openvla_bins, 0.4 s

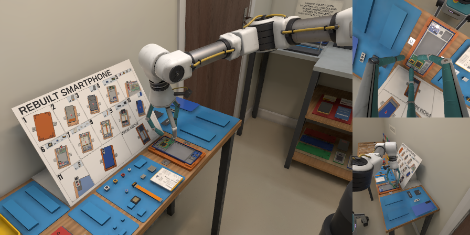R -24 54 956, 12 73 67, -57 60 -56, 42, tips 0 -28 200, 23 14 199, -23 14 199. Base. Camera 612, 1 -84 -54

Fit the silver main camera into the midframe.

116 135 114 125 126 131 51 128 133 128 125 126 128 132 125 128 128 128 128
